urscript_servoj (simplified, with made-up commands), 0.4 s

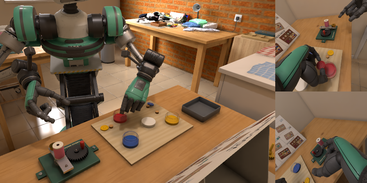R joints 43 40 -34 120 24 -57 113, 608 -77 112, 43 80 -42, 83 -53 -16, 47, tips 15 5 124, 15 89 125, 6 44 74, -10 40 66, -22 39 60. L joints 50 29 -16 97 62 -87 4, 576 142 58, -18 -31 -93, -86 51 0, 14, tips 17 -26 106, 17 -66 108, 6 -44 67, -10 -42 60, -22 -41 55. Torso joints 160. Base. Camera 1195 -14 478, -84 28 -47, 30 95 4
right: servoj([0.7568, 0.6995, -0.5900, 2.0876, 0.4166, -1.0031, 1.9750])
right: rq_move(131)
right: set_thumb([0.015, 0.005, 0.124])
right: set_index([0.015, 0.089, 0.125])
right: set_middle([0.006, 0.044, 0.074])
right: set_ring([-0.010, 0.040, 0.066])
right: set_little([-0.022, 0.039, 0.060])
left: servoj([0.8667, 0.4996, -0.2824, 1.6988, 1.0842, -1.5135, 0.0678])
left: rq_move(217)
left: set_thumb([0.017, -0.026, 0.106])
left: set_index([0.017, -0.066, 0.108])
left: set_middle([0.006, -0.044, 0.067])
left: set_ring([-0.010, -0.042, 0.060])
left: set_little([-0.022, -0.041, 0.055])
set_torso([0.160])
set_base([0.000, 0.000, 0.0000])

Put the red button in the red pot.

right: set_middle([0.006, 0.043, 0.075])
right: set_ring([-0.010, 0.040, 0.067])
right: set_little([-0.020, 0.039, 0.060])
left: servoj([0.8023, 0.5051, -0.2857, 1.7693, 1.0664, -1.4921, 0.0956])
left: rq_move(225)
left: set_thumb([0.017, -0.028, 0.105])
left: set_index([0.018, -0.062, 0.106])
left: set_middle([0.006, -0.044, 0.068])
left: set_little([-0.021, -0.041, 0.055])
set_base([0.000, 0.000, -0.0003])
